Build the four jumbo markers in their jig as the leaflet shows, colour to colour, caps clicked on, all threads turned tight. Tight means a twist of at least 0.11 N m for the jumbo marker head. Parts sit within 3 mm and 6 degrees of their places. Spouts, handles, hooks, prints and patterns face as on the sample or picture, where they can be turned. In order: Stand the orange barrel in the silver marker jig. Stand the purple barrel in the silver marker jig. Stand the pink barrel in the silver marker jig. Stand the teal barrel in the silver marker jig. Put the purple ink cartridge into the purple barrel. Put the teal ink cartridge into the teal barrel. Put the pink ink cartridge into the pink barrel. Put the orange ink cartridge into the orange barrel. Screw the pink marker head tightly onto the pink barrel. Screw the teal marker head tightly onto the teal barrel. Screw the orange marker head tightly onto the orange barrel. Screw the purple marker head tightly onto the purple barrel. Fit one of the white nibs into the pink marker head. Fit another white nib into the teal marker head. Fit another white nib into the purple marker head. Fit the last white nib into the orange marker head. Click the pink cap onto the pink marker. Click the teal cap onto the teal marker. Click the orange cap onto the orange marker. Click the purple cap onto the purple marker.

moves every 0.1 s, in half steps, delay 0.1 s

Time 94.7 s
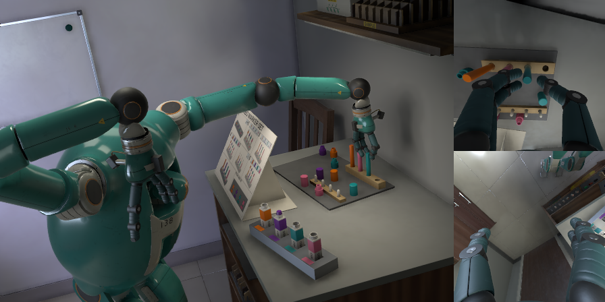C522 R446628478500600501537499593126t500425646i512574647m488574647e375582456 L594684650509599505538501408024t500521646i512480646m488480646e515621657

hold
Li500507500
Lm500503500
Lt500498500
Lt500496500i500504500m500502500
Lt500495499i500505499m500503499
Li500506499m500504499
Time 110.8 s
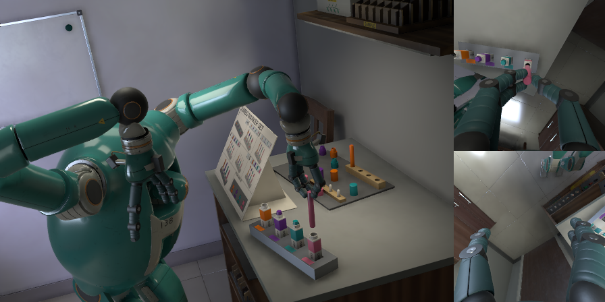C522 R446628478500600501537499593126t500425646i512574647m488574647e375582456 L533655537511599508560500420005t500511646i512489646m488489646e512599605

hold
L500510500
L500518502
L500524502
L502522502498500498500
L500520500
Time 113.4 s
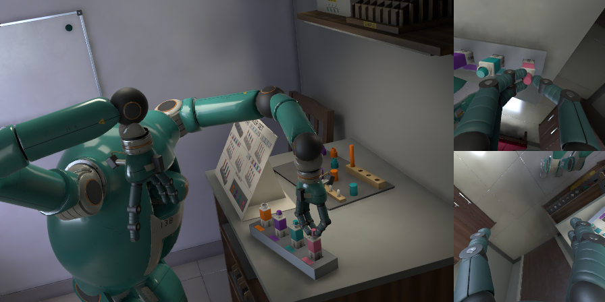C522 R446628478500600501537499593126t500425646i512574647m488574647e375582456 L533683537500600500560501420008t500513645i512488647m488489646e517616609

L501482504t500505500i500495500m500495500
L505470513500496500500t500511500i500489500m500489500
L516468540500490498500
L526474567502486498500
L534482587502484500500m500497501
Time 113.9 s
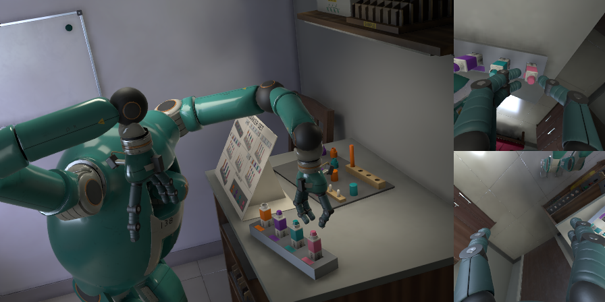C522 R446628478500600501537499593126t500425646i512574647m488574647e375582456 L535677543501600501564500423029t500524645i512478646m488478646e518613613

L538488597502484500500
L539492599502482498500
L539494599502482498500
L539496599502482498500e491488578
L539498599502482498500
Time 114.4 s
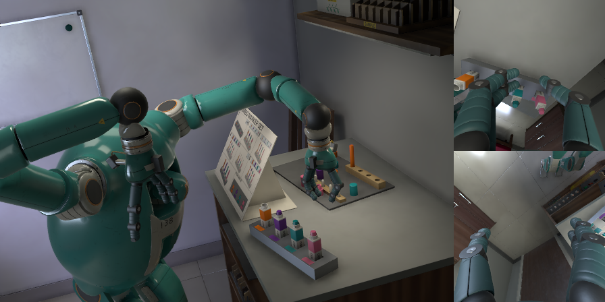C522 R446628478500600501537499593126t500425646i512574647m488574647e375582456 L545674569501600503575501434032t500525645i512476646m488476647e519610635

L539498599502482498500
L539498599502482500500
L539496599502482500500
L539496599502482498500
L539498599502482498500
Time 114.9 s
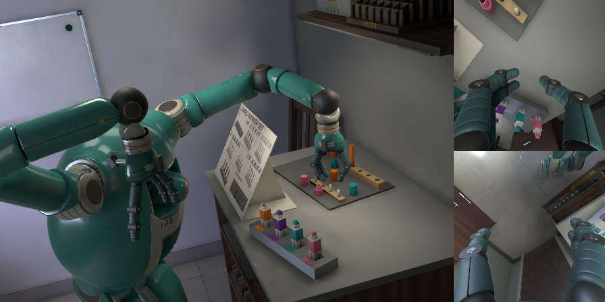C522 R446628478500600501537499593126t500425646i512574647m488574647e375582456 L556673596501600504585501448032t500525645i512476646m488476647e514609653

L540496597502484498500
L540496597502484498500e479492540
L539496599502482498500
L539496599502482498500
L539500599502482498500
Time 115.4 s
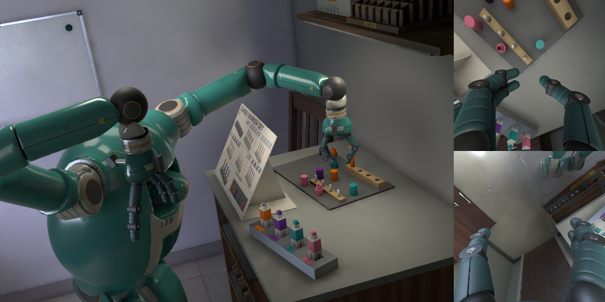C522 R446628478500600501537499593126t500425646i512574647m488574647e375581456 L566672623502600506593501463032t500525645i512476646m488476647e509608666

L539498599502482498500
L539498599502482498500
L539496599502482500500
L539498599500482500500
L540502597500482498500
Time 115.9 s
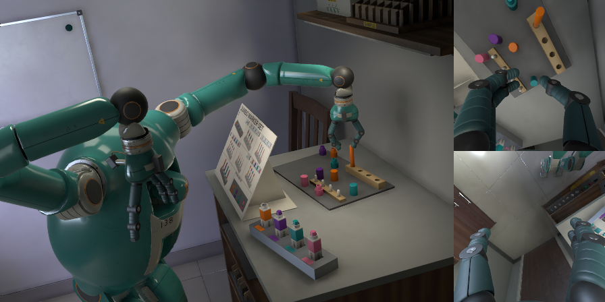C522 R446628478500600501537499593126t500425646i512574647m488574647e375581456 L577672650500600507598501479032t500525645i512476646m488476647e507610671

L538506595502484498500
L531512581502486498500
L525516563502488498500
L516518538502492500500
L508518518500496500500
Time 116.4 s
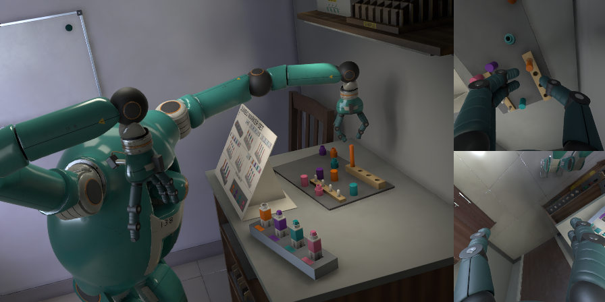C522 R446628478500600501537499593126t500425646i512574647m488574647e375581456 L585674671500600508600501492032t500525645i512476646m488476647e510615667

L503514507
L500510500
L500504498
L500502500
hold
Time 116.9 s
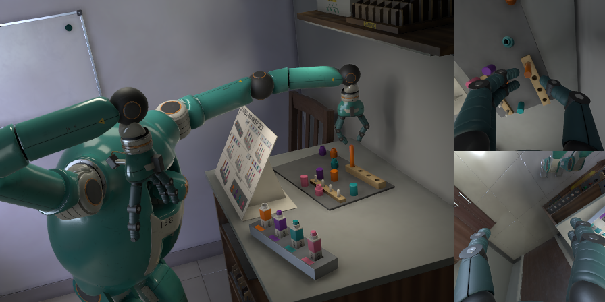C522 R446628478500600501537499593126t500425646i512574647m488574647e375581456 L585677673500600508600501493032t500525645i512476646m488476647e511617665

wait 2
L502512498t500499500i500501500m500502500
L502524498t500488496i500509498m500510497
L500528498t500497500i500503500m500504500
L500522500t500489497i500508498m500509498
L500516500t500478490i500518493m500518493
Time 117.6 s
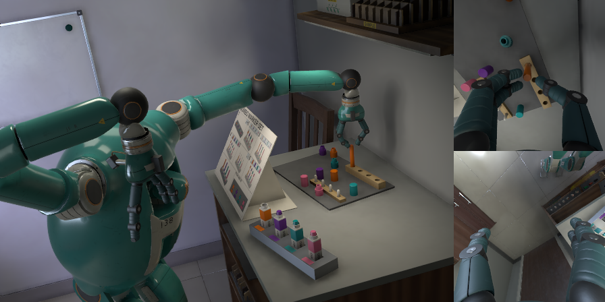C522 R446628478500600501537499593126t500425646i512574647m488574647e375581456 L585682672500600508600501493021t500519644i512481646m488482646e511619665

L500510500t500497499i500503499m500503499
L500506500t500510504i500494503m500492503
Lt500515506i500491504m500487504
Li500493503
Lt500503501i500498501m500497501
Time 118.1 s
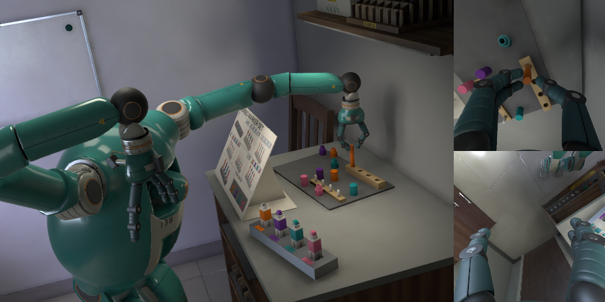C522 R446628478500600501537499593126t500425646i512574647m488574647e375581456 L585684672500600508600501493023t500520645i512481647m488481647e511621665

Lt500499500m500501500
hold
hold
Lt500498500
Lt500490500i500509500m500508500
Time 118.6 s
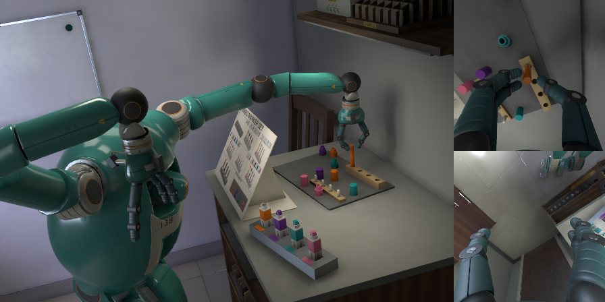C522 R446628478500600501537499593126t500425646i512574647m488574647e375581456 L585684672500600508600501493024t500521646i512480647m488480647e511620665

hold
hold
Li500503499
Lt500498499i500502499
Lt500497499i500503498m500503499
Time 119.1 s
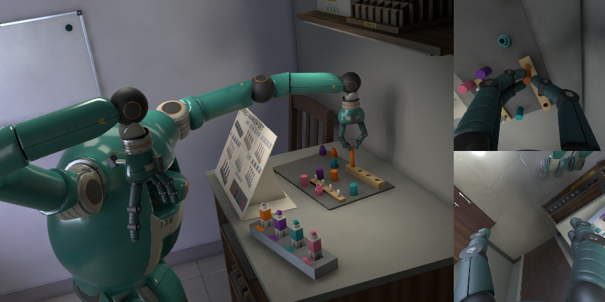C522 R446628478500600501537499593126t500425646i512574647m488574647e375581456 L585684672500600508600501493008t500512646i512488647m488487647e511620665

Lt500496498i500503498m500504499
Lt500495498i500504498m500505498
Lt500494498m500506498
Li500503499
Lt500494498i500503500
hold
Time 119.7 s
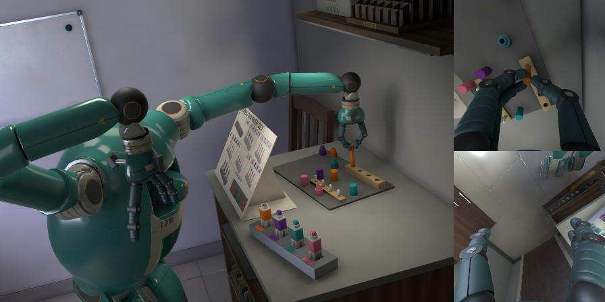C522 R446628478500600501537499593126t500425646i512574647m488574647e375581456 L585684672500600508600501493005t500511646i512489646m488489647e511620665

L500496500
L500482500
L498466498
L490452479500506500500
L483446455500514500500
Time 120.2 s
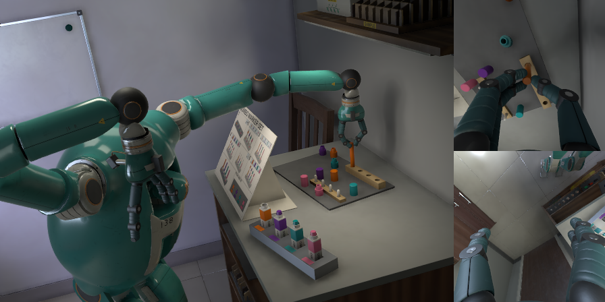C522 R446628478500600501537499593126t500425646i512574647m488574647e375581456 L585680672500600508600501493005t500511646i512489647m488489647e511619665

L472454430500522500500e480456524
L467464411500526500500
L462472403500526500500
L461476401500526502500
L460480403500526502500
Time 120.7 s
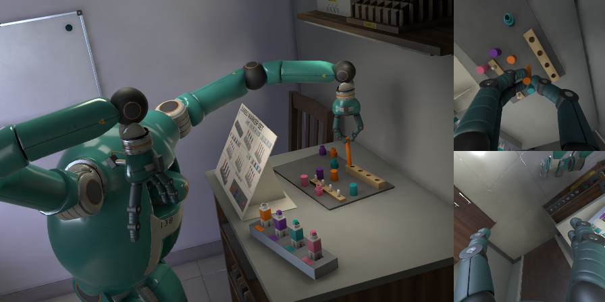C522 R446628478500600501537499593126t500425646i512574647m488574647e375582456 L578669653502600508597500474005t500511646i512488647m488489647e506609671

L460480403500526502500
L456478404498526500500
L451478407498526500500
L443480414500528502500
L437480416500528502500e503480486
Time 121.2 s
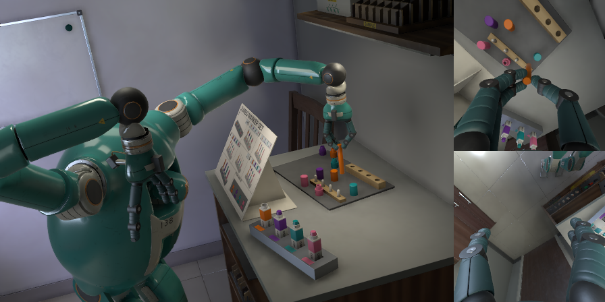C522 R446628478500600501537499593126t500425646i512574647m488574647e375582456 L567663627504600507587500451005t500511646i512488647m488489647e506606669

L431480423500526502500
L424478428500526502500
L418478435500526502500
L413478442500526502500
L409480449500526502500
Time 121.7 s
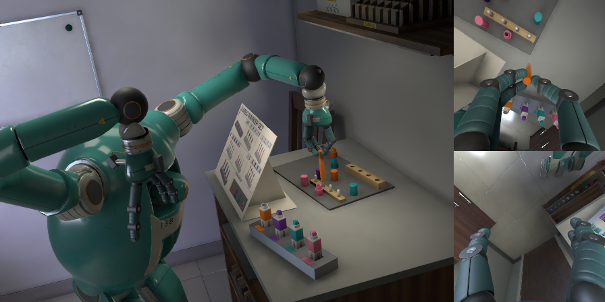C522 R446628478500600501537499593126t500425646i512574647m488574647e375582456 L548658607505600507572501431005t500511646i512488647m488489647e507601666

L408480455498526500500
L403480458498526502500
L403482458500526502500
L403484458500526502500e503478476
L407488459500526502500e504476472
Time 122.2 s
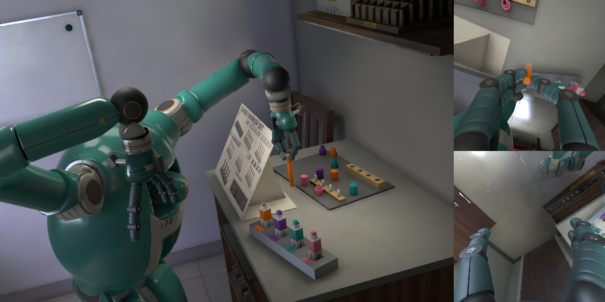C522 R446628478500600501537499593126t500425646i512574647m488574647e375582456 L523652594507600505553500416005t500511646i512488647m488489647e506598664

L421496466500522502500
L436506474502518502500
L461510483500512502500
L481516492
L495514497500502500500
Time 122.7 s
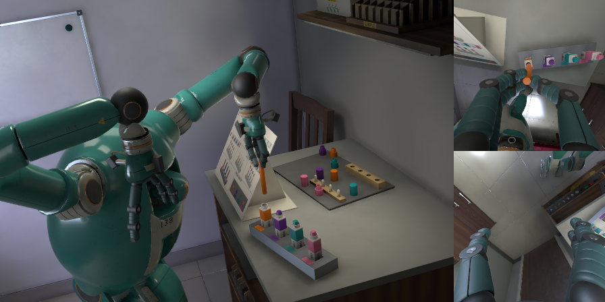C522 R446628478500600501537499593126t500425646i512574647m488574647e375581456 L504652586507600504537501407005t500511646i512488647m488489647e508594657

L498508500
L500504500
hold
L502502500
hold
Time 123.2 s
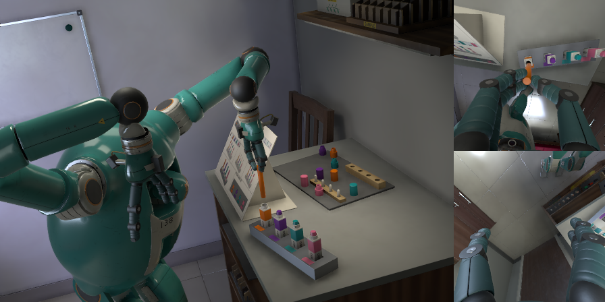C522 R446628478500600501537499593126t500425646i512574647m488574647e375581456 L503654585507600504536501407005t500511646i512488647m488489647e509595657

hold
hold
L500510502
L500520502502500502500
L500524502
